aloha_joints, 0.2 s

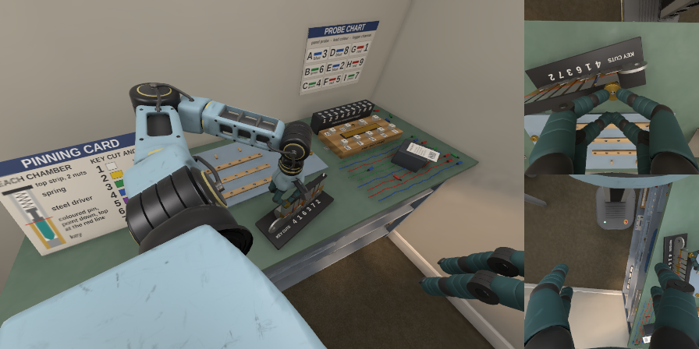R joints 128 29 -82 115 132 -98 2, 282 -44 406, 0 0 -100, 0 100 0, 112, tips 19 -66 131, 19 66 131, -19 66 131, -19 -66 131. L joints 15 92 -26 135 -99 84 -140, 331 335 144, 1 8 -100, -99 10 0, 7, tips 20 13 128, 19 -10 128, -19 -5 130, -19 5 130. Torso joints 768. Base. Head 59 47. Camera 92 68 618, 35 59 -73, 86 -51 0
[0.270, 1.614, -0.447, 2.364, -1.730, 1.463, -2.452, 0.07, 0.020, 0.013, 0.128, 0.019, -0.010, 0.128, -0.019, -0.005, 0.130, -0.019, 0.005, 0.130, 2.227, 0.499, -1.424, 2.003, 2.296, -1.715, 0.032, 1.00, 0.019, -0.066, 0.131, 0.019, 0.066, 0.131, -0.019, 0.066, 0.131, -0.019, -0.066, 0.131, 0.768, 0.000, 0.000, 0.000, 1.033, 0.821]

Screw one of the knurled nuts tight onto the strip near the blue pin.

[0.260, 1.605, -0.457, 2.364, -1.753, 1.463, -2.460, 0.29, 0.019, 0.026, 0.131, 0.019, -0.026, 0.131, -0.019, -0.026, 0.131, -0.019, 0.026, 0.131, 2.227, 0.495, -1.424, 1.998, 2.296, -1.717, 0.031, 1.00, 0.019, -0.066, 0.131, 0.019, 0.066, 0.131, -0.019, 0.066, 0.131, -0.019, -0.066, 0.131, 0.768, 0.000, 0.000, 0.000, 1.032, 0.821]
